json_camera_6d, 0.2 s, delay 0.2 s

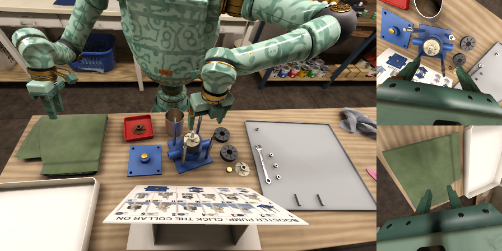R -451 -46 595, -14 82 56, 14 57 -81, 38. L 56 -10 564, -8 58 81, 95 -21 24, 89. Base. Camera 660, 8 -59 -81
{"right": {"position": [-0.451, -0.046, 0.595], "rotation": [0.980, 0.039, 0.197, 0.140, 0.574, -0.807], "gripper": 0.038}, "left": {"position": [0.056, -0.010, 0.564], "rotation": [-0.311, -0.787, 0.533, 0.947, -0.209, 0.245], "gripper": 0.089}, "base": [0.000, 0.000, 0.000]}

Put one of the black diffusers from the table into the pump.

{"right": {"position": [-0.451, -0.046, 0.595], "rotation": [0.979, 0.039, 0.198, 0.140, 0.574, -0.807], "gripper": 0.038}, "left": {"position": [0.152, -0.001, 0.577], "rotation": [-0.161, -0.809, 0.565, 0.984, -0.087, 0.156], "gripper": 0.092}, "base": [0.000, 0.000, 0.000]}
